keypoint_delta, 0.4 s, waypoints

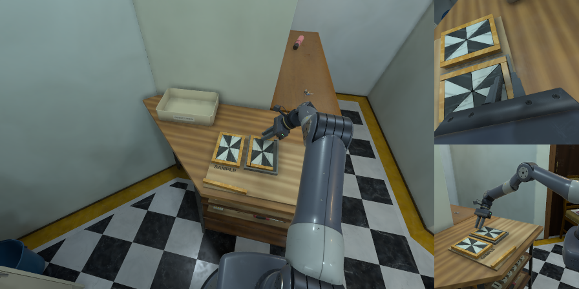R 230 696 658, -61 78 14, 22 0 98, 23. Base. Camera 750, 0 76 65, 100 0 0

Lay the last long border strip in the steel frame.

R500500500499500494502500506 B500500500
